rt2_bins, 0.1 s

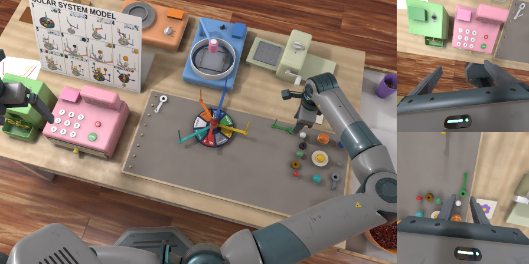R 541 -587 83, 0 0 -100, 95 -31 0, 44. L 493 246 305, 0 0 -100, 0 -100 0, 128. Base. Camera 83 -232 1177, 37 -1 -93, -4 -100 -1

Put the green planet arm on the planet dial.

0 128 128 120 128 128 128 168 128 128 128 128 128 128 0 128 128 128
